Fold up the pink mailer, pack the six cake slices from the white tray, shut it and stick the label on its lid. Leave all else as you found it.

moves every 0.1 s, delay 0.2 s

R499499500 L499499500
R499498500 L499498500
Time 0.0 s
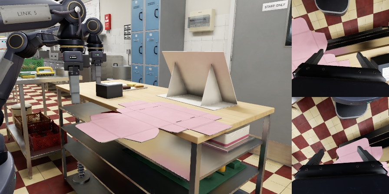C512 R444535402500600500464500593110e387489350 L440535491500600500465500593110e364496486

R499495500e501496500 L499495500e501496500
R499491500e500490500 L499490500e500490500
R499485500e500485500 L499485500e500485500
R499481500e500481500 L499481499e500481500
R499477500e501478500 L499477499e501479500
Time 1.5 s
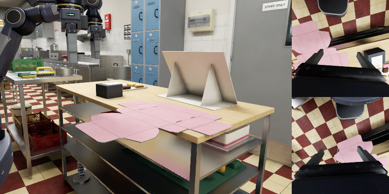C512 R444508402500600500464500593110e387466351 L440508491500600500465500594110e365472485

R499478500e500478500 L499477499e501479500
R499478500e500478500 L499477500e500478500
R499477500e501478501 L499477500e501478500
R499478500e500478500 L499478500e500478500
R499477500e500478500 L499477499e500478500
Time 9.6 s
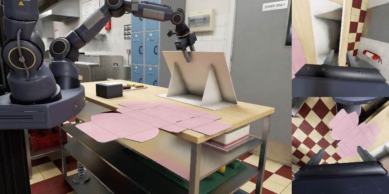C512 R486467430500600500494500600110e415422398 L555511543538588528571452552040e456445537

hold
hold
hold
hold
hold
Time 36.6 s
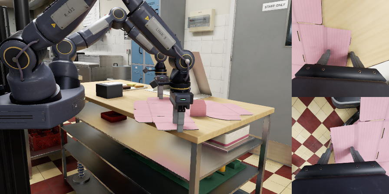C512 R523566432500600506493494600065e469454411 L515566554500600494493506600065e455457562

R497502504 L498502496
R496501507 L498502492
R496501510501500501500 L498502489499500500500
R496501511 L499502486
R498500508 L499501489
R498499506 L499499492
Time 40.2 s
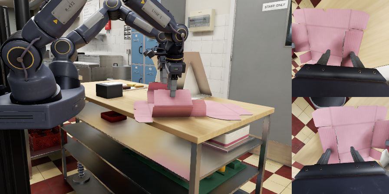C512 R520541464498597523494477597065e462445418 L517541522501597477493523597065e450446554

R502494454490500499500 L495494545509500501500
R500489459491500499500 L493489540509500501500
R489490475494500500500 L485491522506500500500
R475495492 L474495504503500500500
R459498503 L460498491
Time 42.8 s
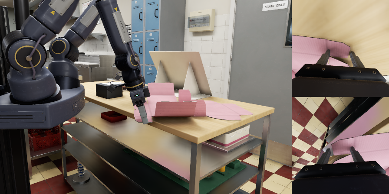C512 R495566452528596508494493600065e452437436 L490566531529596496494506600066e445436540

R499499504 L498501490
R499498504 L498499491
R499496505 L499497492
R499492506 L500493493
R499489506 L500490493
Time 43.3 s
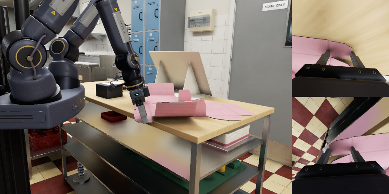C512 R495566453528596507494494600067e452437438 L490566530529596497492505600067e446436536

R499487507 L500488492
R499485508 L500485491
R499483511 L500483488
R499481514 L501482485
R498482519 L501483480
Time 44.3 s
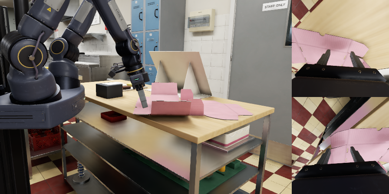C512 R494553464528596509493493600065e444430435 L491553519529595495493507600065e436430539

R498501522513500501500 L501501478488500498500
R498505519514500501500 L501506480486500499500
R497509515515500501500 L500510484485500499500
R498512511515500501500 L500512489485500499500
R498512507513500501500 L499512492488501498500
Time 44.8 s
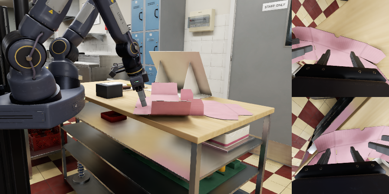C512 R493554475527592527494474596065e447432431 L491554508530592477493526596065e438433544

R498512504509500501500 L500511495491500499500
R499510503506500500500 L499509495494500499500
R499509503 L499508497
R498506502 L498507497
hold
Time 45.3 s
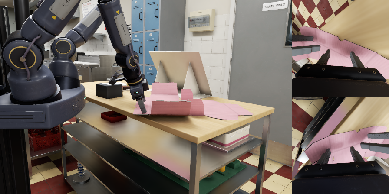C512 R493560478526587542495458591065e457439422 L491560505532587462494542590065e443442558

hold
hold
hold
hold
L500500501
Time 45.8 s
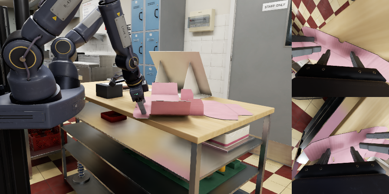C512 R493561479526587542494458590065e459440423 L491561504532587462494542590065e445443557

hold
hold
hold
R500487493497500500500 L499488506503500500540
R501475485493500500500 L498476514507500501540
R501470474489500499500 L496470524511500501540
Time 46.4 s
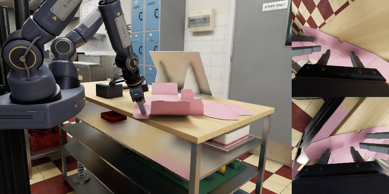C512 R493561478526587542494458591065e459440423 L491561505532587462493542590065e445444558

R501474467485500499500 L496473532515500501540
R502472472482500499500e468479505 L497472528518501501500e473477483
R500470483482502499500 L501470517518500501500
R493477498488512503500 L512476510512500501500
R485488511495524508500 L525485507
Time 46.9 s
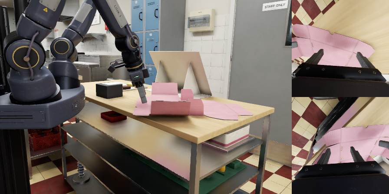C512 R494546466527594520494481598065e444430421 L490547517530594483494520598109e431432553

R479495520499536512500 L541492508
R475496524501543514500 L551493507501503500500
R473497524501545515500 L545496505504515501500
R474499526502544514500 L535499502507528502500
R474503534505541512500 L532502502509539504500
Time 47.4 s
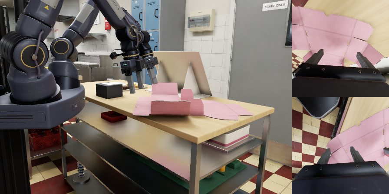C512 R485541473514599503548490587065e436426434 L509540521529595490497511599109e435433552

R473509543508538508500 L534505501511545504500
R476518551512532504500 L536507501511547504500
R478525558515528500500 L537508500511548504500
R481526556515525498500 L536508500511547505500
R483524552514522498500 L534507500511545504500
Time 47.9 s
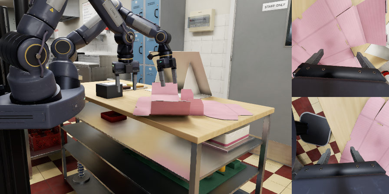C512 R472546495502599512593494537065e434429449 L527543522514599491565498576109e452449555

R487519541511517498500 L528506500509536503500
R491513529508512499500 L520504499506526502500
R495506515505507499500 L510501499504514501500
R497502505
R499499500 L500498499501501499500
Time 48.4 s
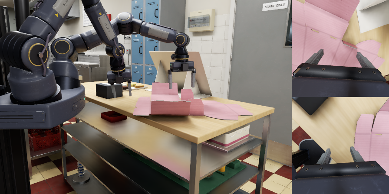C512 R466557517511596527599488504065e432436465 L541546522504600500597496523109e467465548

L499499499500500499500
hold
hold
hold
hold
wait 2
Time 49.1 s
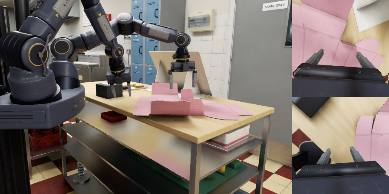C512 R466557517512595528599487503065e432436465 L541546522504600501598496521109e467466547

L499498499
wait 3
R504497492497493497500 L490495502500496499460
R510493484494485494500 L479491505499491498460
R515489474490475491500 L465485509498484497460e472469522
R519487466487468489500 L455482511498479497500e463463523
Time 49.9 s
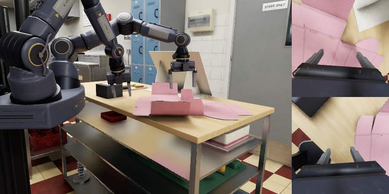C512 R467557516512595528599486506065e431436465 L540545522505600501597495522109e466465548

R521487459485464487500 L448481513497474497500e456460521
R522489455485462486500 L447485515495469496467
R520493450486463489500 L450491516492463495500
R519497446487465491500 L453497516489459495500
R518500444488467493500 L457500517488458495500
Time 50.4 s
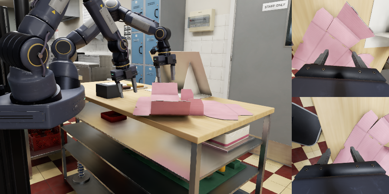C512 R476551499519597515576476561065e431431457 L519538529512599499581491558070e447446558

R517501443488467493500 L460502518488458494500
R515503446488469493500 L469504515489463495500
R513506453490472494500 L478509512491470496500
R513513467493480496500 L486522511495481498500
R513520481496489498500 L490537509498491499500
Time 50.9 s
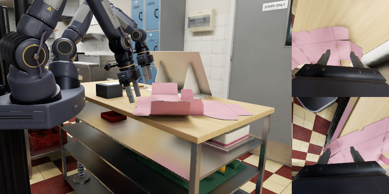C512 R485551471526596507524486596065e437428442 L498538538525596492521502598065e425433560

R511524493498496499500 L496548506
R509522499499499499500 L500551504
R505513501 L502541500
L501529498
R498500499 L499515498
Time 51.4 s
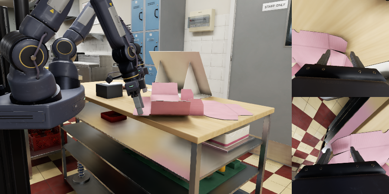C512 R491561462529596505504493600065e445433443 L495557542528596492503507600065e434438561

L499505499
hold
hold
hold
R499501501 L498500494
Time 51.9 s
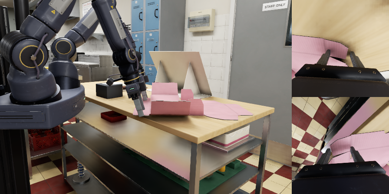C512 R492562462529596505504493600065e446434445 L495565542529595492504507600065e441441559

R499503503 L497500490
R499503504 L497500489
R499501503 L498499492
R499498502 L499497495
R499496503 L499493494
R500494505 L499490493
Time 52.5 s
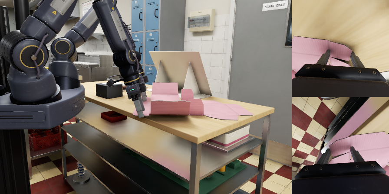C512 R491563463529596505504494600066e446435447 L494565539529596493503506600066e442440555

R500492506 L499487492
R500488508 L500485490
R500485511e497494488 L500484488
R500485514e497494489 L499484485
R500486516e496495493 L499485483
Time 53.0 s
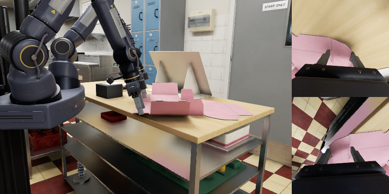C512 R491560464529596504505495600066e444433445 L494560538529596493503506600066e439437555

R500488518e496497498 L499488482
R500489518e497498500 L500489482
R500492520503499500500e499499501 L499492480497500500500
R500494523505500500500e501501501 L499494476495500500500
R500497523508500500500 L498497476492500500500
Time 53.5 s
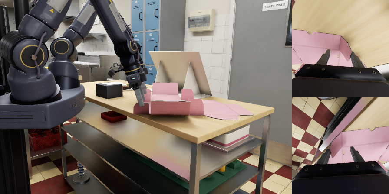C512 R492553471529596505504494600065e442431442 L494554531529596493504506600065e435434552

R500499522511500499500 L498499476489500500500
R500503520514500499500 L498503478487500500500
R499507518515500499500 L499508481485500500500
R499511513515500500500 L499511486485500501500
R499513509514499500500 L499512491486500500500
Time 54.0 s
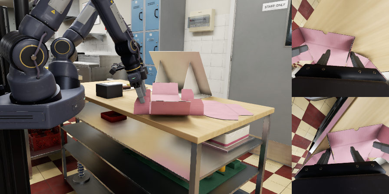C512 R492552483530594519504479598065e444432442 L494553519528594479503521598065e435436556

R499513505512500500500 L499512493489500500500
R499511503508500500500 L500511495492500500500
R499509502 L500509496
R499508502 L499508497
R499505501
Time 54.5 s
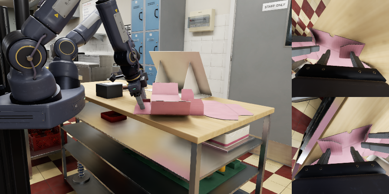C512 R492558487530587538504459591065e452437438 L493559515527587460503541591065e438448571

hold
hold
R499488493498500500500 L499489505502500500540
R499476485494500500500 L499477513506500500540
R498471473489500500500 L499471524511500499540
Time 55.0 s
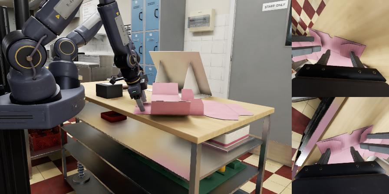C512 R492560488530587539503458591065e454438439 L494560514527587459503542591065e440449571

R497473466485500500500 L499472531515500499540e477473483
R498471471482500500500 L500471528518500500540
R498470483482502501500 L502470518518500500500
R494477498488511504500 L513475508513500500500
R488489509496521508500e492499514 L525486504
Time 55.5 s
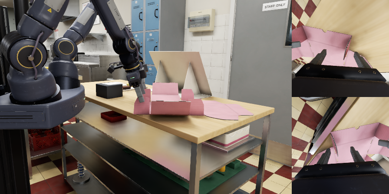C512 R492548476530593521503477597065e442429433 L494548526528593477503523597098e429437564

R483496519501531511500e497502519 L542493503
R479496523502538512500e497503523 L552493502501503500500
R477496525502541513500e496504525 L547495500504515501500
R477498525502542513500 L536498498507529502500
R479501526504541513500 L532502498509539502500
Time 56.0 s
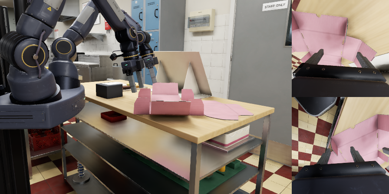C512 R486541481519598503544489589065e436427440 L509540529528595488504512599109e435437559

R479506530506540511500 L535505497511546503500
R480515538512536505500 L536508497512548503500
R480524547516534500500 L537508496512549503500
R482527547517529497500 L536507496511546503500
R485527543516526496500 L535507496511545503500
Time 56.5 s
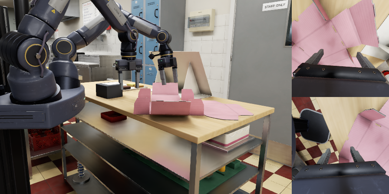C512 R475544497502600506593496537065e435431452 L528542528514598489566499575109e453453560

R490521531512519496500 L527506497509536502500
R493515522509514497500 L519504497507526501500
R496507511505508498500 L510501499504514500500
R498502504 L504499499502505500500
R499500500501500500500
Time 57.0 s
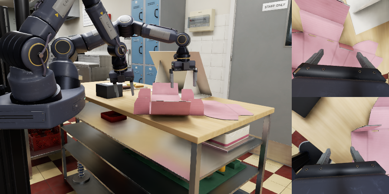C512 R469556516514596526599487495065e431436466 L544546526504600499599496515109e468469550

hold
hold
hold
R501501509499500500500 L501511499500501500500
R503502519497500500500 L503523498
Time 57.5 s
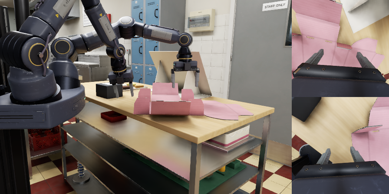C512 R469557517515595527599487492065e431437466 L545546526504600500599496511109e469470548

R504504524497500500500 L502535499
R504503523497500499500 L500536500500500499500e506521503
R503503523497500500500 L496534499
R503503522497500500500 L494524499
R505502514 L494515499
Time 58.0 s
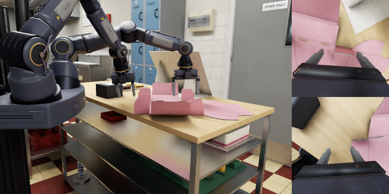C512 R471558526514596523599487493065e429442474 L546558526504600500599496510109e471477548

R506500505 L495507499
R507498499 L497503498
R507498498 L497504499
R507495499
R511491499
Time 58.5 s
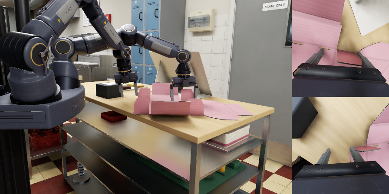C512 R474559532514597520599487493065e429446479 L544565526504600500599496510109e472480550

R515487499
R518486498
R520487498
R521489498
R522491498
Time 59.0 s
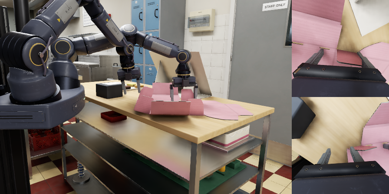C512 R478554532514597520599487494064e430445477 L544565526504600500599496510109e472480549

R519494497
R502500497
R484504497
R474508495
R475508492e490494499
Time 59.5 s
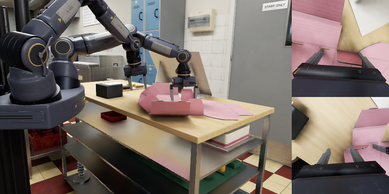C512 R485550532514597521599487493065e433445475 L544565526504600500599496510109e472480549

R481507483e496491494
R489504477e501490489
R496501480
hold
R499499498
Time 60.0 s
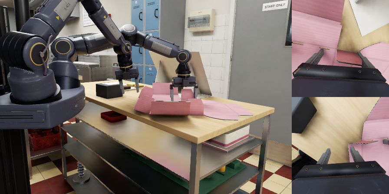C512 R475554526515597521599487493065e429441474 L544566526504600500599496510109e472480549

hold
hold
R507501492502501499500
R514504486504501498500
R518505482505501497500
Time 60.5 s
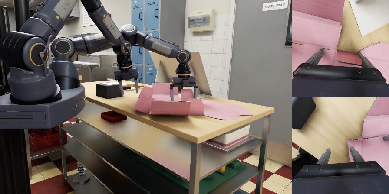C512 R475554524515597521599487493065e429440472 L544566526504600500599496510109e472480549

R517506483505500497500
R518510482505500497500
R517515482504500498500
R517517482504501498500
R517516484505501498500
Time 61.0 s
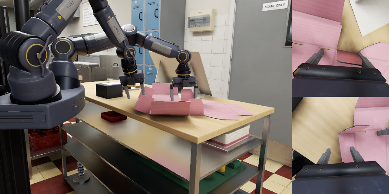C512 R484558515519594529598483491065e438440465 L544566526504600500599496510109e472480549

R516510488
R513502495502500499500
R512491500502499500500
R513484501503499502500
R517481502505499503500
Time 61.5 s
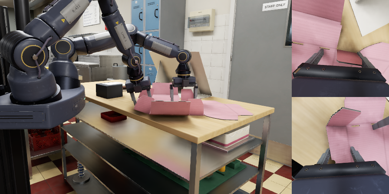C512 R492563510521592534598481489066e450444459 L544566526504600500599496510109e472480549

R519484502506499505500
R522486501506498505500
R523487501506498505500
R522491501506497506500
R521494501506497506500
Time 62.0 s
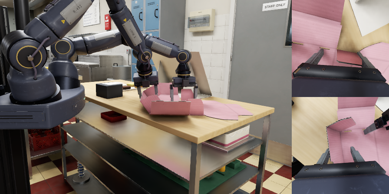C512 R500556511512590542599490492066e457444448 L544566526504600500599496510109e472480549

R518496501505498505500
R515498501504498504500e516515488
R509499501e511511492
hold
hold
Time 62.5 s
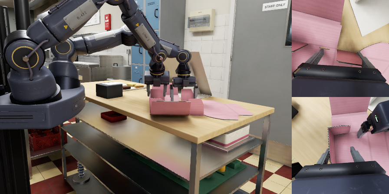C512 R509554512501587550600500496066e466451439 L544566526504600500599496510109e472480549

hold
R486499501501501500460 L500500499500500499481
R473499501500501500460 L502495500
R477499501500500499460 L505489502500504502500
R490499500 L507485504500508505500
L509484505500510507500
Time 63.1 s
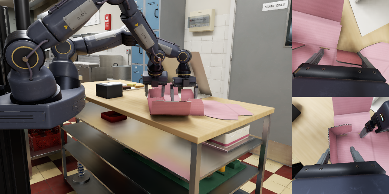C512 R504554512501586550600501496065e465450438 L545565526504600500599496510101e472480549

R500500499500500500460 L508485506501509507500
R499501499500500500465 L504490503501506505500
R499502499 L500496501500502502500
hold
hold
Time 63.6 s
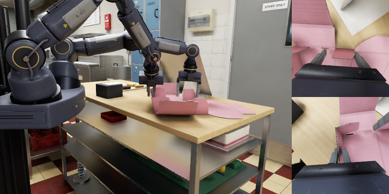C512 R502554512502586550600500496009e464449438 L549559529493600501600507497090e476487541

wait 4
R499500500
hold
hold
L496499498
L493499498500501500500
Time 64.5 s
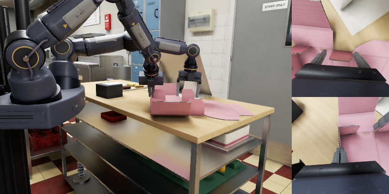C512 R502554512503586550600499496003e465449438 L549559529493600500600507497090e476487541

L491499499
L491499499
L492497499500500501500
L492495499500500503500
L491491499500500506500
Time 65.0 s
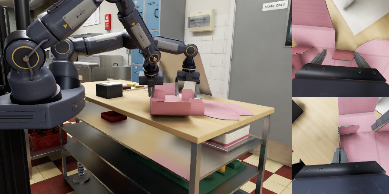C512 R501554512502586550600500497003e465449438 L546558528493600500600507496091e474484544

L490487499500500508500
L487485499501500507500
L485486499501500505500
L482487499
L480489500500500503500
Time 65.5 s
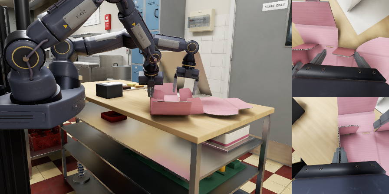C512 R501554512500586550600501498003e465450438 L543554528486599501599514496091e475483542

L477491500
L475494499
L474497499
L473500500e489490516
L473503500499500502500
